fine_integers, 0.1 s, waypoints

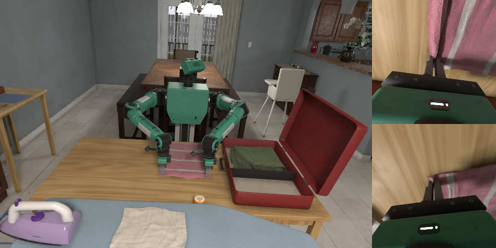R 749 -142 816, 1 0 -100, -100 1 -1, 4. L 752 113 816, 1 0 -100, -100 1 -1, 6. Base. Camera 1888 -70 1633, -91 4 -41, 1 100 6
74936,-14170,81550,-22128,22243,-122,422,75178,11319,81551,-22070,22295,-104,619,0,0,0

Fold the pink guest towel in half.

74741,-14182,81880,-22154,22293,-149,0,74959,11345,81773,-21983,22320,26,697,-27,-55,-9
